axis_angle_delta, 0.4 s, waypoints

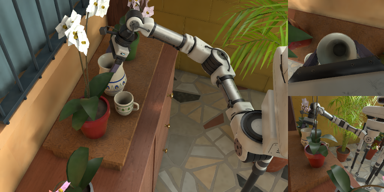R 827 -225 1163, 45 24 -86, 46 -89 -1, 103. Camera 463 645 1972, 16 -66 -73, -97 -24 0

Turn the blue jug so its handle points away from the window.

position: -0.1 0.0 1.5; rotation: -0.93 -0.37 -0.02 0.1; gripper: 9.4
